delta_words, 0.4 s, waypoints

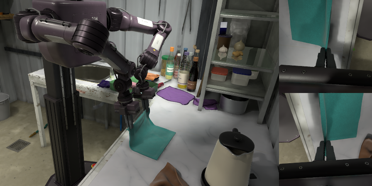R -17 570 862, 19 98 -10, 88 -21 -43, 4. L 64 570 1027, 19 98 -9, -87 21 44, 3. Camera 676, 2 42 91, 100 -5 0

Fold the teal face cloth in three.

R left 23 down 28 away 10 tipaway 1 tipleft 3 close 4 L left 23 down 27 away 12 tipaway 1 tipleft 3 close 3
